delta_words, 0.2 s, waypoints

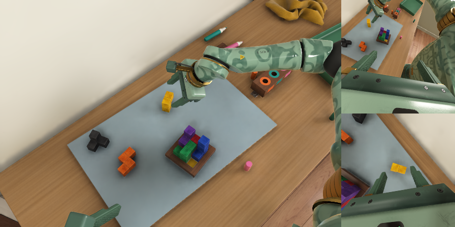R -3 749 526, -51 85 16, -16 -28 95, 65. L -55 501 81, 51 67 54, 79 -11 -60, 110. Base. Camera 848, -1 86 52, 100 2 0

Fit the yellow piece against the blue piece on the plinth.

R left 4 up 2 near 1 tipaway 3 ccw 7 tipright 6 L right 0 B500500500
